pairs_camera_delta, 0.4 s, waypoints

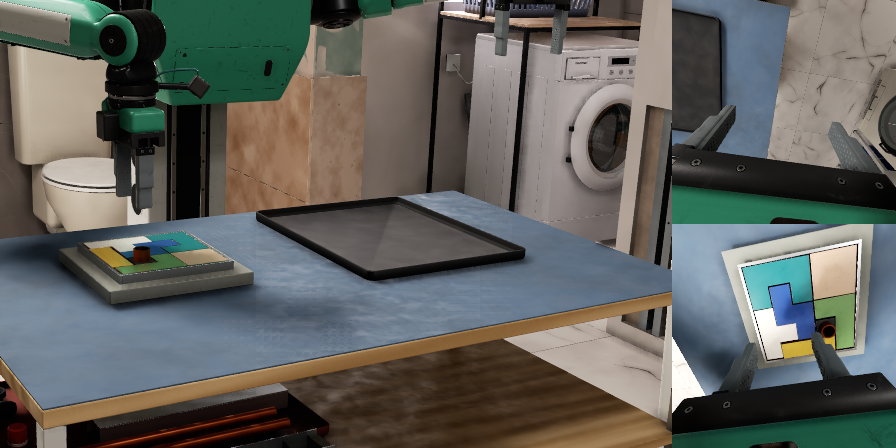R -273 -41 1511, -3 96 27, 52 24 -82, 63. L 324 -296 1878, -4 96 26, 86 -10 50, 110. Camera 476, 4 -96 -26

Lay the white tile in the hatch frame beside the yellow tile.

R: position x=+55 y=-66 z=-25 rotation rx=-0.1 ry=-0.2 rz=+0.7 | L: position x=+2 y=+1 z=+0 rotation rx=-0.1 ry=+0.0 rz=+0.0
